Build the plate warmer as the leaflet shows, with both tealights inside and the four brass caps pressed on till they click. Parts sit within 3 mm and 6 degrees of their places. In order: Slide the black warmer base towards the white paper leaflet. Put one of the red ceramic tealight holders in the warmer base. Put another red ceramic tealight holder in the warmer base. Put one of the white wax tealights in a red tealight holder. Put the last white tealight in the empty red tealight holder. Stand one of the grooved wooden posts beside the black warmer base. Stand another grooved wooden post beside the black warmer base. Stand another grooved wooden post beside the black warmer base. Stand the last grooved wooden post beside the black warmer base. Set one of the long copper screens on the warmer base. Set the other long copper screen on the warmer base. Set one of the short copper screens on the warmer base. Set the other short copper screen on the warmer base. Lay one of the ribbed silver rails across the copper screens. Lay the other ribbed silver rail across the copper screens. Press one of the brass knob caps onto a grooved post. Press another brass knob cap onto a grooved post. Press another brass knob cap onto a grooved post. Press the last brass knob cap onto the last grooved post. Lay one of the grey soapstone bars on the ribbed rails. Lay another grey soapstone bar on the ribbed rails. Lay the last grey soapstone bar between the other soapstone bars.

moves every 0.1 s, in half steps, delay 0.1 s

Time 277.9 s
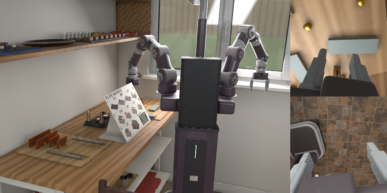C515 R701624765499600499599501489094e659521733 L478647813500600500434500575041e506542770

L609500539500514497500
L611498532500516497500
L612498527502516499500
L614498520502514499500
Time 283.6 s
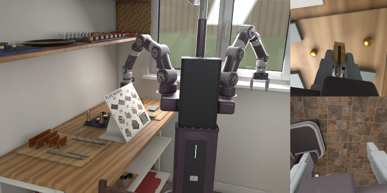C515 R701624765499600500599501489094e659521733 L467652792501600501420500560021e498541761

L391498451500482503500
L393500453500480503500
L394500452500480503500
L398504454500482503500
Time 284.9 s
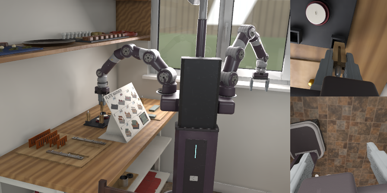C515 R700624765499600500599501489094e659521733 L426656774500600500408500539021e474556750

hold
L503496500
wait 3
L503500498
L505504496500498500500
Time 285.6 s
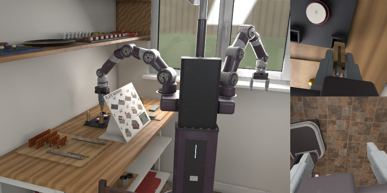C515 R700624765499600500599501489094e659521733 L426655774500600500408500539021e475555750

L508508497
L506510498
L503510498
L502510499
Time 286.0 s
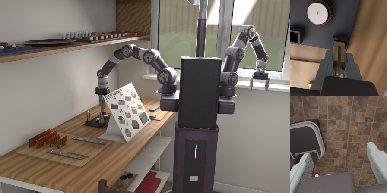C515 R700624765499600500599501489094e659521733 L427658774500600500407500538021e475556750

L502510499
L502510499
L503510500
L503510500
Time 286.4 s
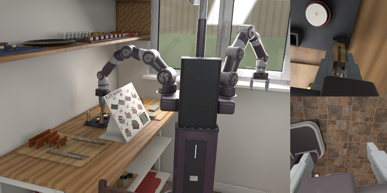C515 R700624765499600500599501489094e659521733 L427660774500600500407500538021e474557751

L503510500
L502510499
L503510500
hold
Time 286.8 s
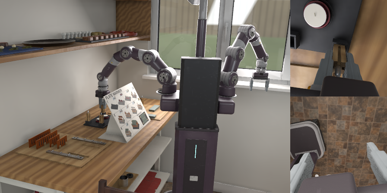C515 R700624765499600500599501489094e659521733 L427662774500600500407500538021e473559751

hold
L503498500500500500511
hold
hold
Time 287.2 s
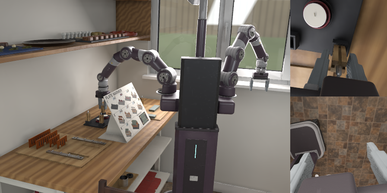C515 R700624765499600500599501489094e659521733 L427663774500600499407500538033e473560751

hold
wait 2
L500476497
L502454499
L502440499
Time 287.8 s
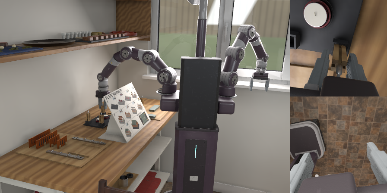C515 R700624765499600500599501489094e659521733 L427663774500600499407500538032e474559751

L504440502
L518450514500504500500
L534464529500508500500
L560478547499512498500
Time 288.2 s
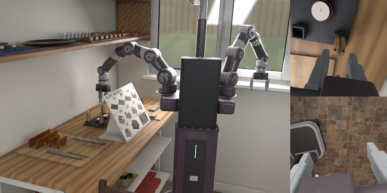C515 R701624765499600500599501489094e659521733 L428651775499600500408500538032e478551750

L578484564500516497504
L588490572502518499500
L589496573502518499504
L589498573500518500500
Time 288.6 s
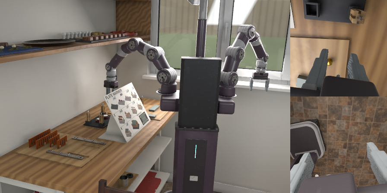C515 R700624765499600499599501489094e659521733 L443647788500600500412500548036e486546756

L589500573499518498500
L589500573500518497500
L589500573502518499504
L589500573502518499500
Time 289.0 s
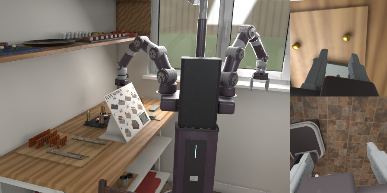C515 R701624765499600499599501489094e659521733 L461647803500600499420500559038e496544765

L588500574502518499500
L588500574502518499500
L589502573502518499500
L585504571503518498500
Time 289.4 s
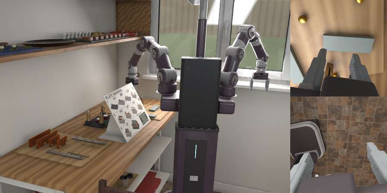C515 R701624765499600499599501489094e659521733 L480647819499600499428500569042e506545773

L579510566502516496500
L559516549502512499500
L537520530502508499500
L518512514
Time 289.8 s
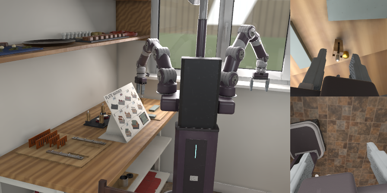C515 R701624765499600500599501489094e659521733 L494648831500600499436501577042e514549781

L505504504
hold
hold
hold
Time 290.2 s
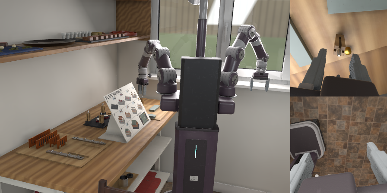C515 R701624765499600500599501489094e659521733 L498651834500600500438500578042e515551783

hold
L500516500
L501532502500502500500
L501546502
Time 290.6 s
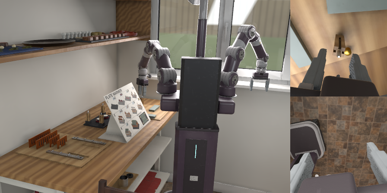C515 R701624765499600500599501489094e659521733 L498653834500600500438500578042e514552783

L500550500500502500500
L500544497
L499530498
L500514497
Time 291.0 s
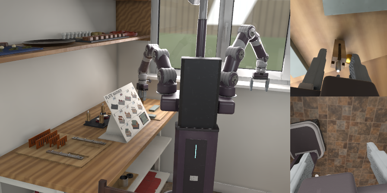C515 R701624765499600500599501489094e659521733 L498663835500600499439501579042e513558786

hold
hold
hold
L499498498500500500471
hold
